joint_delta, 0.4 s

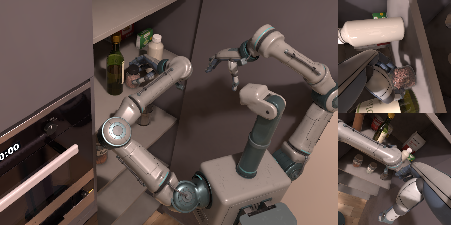R joints 170 28 82 86 -7 -117 85, 299 0 200, 0 0 -100, 94 33 0, 93, tips 15 -10 122, 21 103 119, 4 105 123, -13 105 119, -28 101 98. L joints 126 40 86 103 12 126 153, 568 196 44, 24 77 -59, -96 27 -4, 47, tips 14 -15 122, 20 -78 123, 3 -77 123, -13 -71 119, -28 -74 108. Torso joints 845. Camera -465 602 885, 64 -36 -67, -39 -91 12

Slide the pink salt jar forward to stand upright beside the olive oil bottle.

R500499500498501499500500 L502499499501500501501485t501478495i500514498m501508498r500501500l500500500
